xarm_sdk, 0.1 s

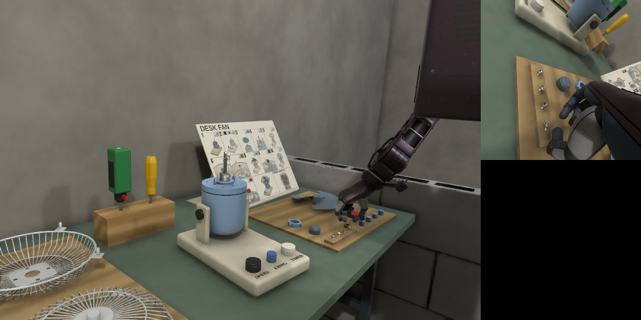R 299 -201 35, 5 -5 -100, 72 70 0, 6, tips 14 26 90, 15 53 91, 6 36 62, -8 34 56, -18 33 50. Base. Camera -21 635 363, 64 -74 -20, -75 -66 4
arm.set_servo_cartesian([299.1, -201.3, 34.7, -179.8, 4.1, 134.2])
arm.set_gripper_position(65)
arm.move_thumb(14.2, 25.9, 90.1)
arm.move_index(15.0, 53.1, 91.4)
arm.move_middle(5.7, 36.1, 61.9)
arm.move_ring(-8.4, 33.7, 55.7)
arm.move_little(-17.8, 32.6, 50.2)
base.move(0.0, 0.0, 0.0)

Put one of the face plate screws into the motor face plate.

arm.set_servo_cartesian([293.5, -196.4, 32.0, -179.8, 4.1, 131.5])
arm.set_gripper_position(66)
arm.move_thumb(14.2, 25.7, 90.1)
arm.move_index(14.9, 53.2, 91.4)
arm.move_middle(5.7, 36.2, 62.0)
arm.move_ring(-8.4, 33.8, 55.8)
arm.move_little(-17.6, 32.6, 50.3)
base.move(-0.1, 0.0, 0.0)
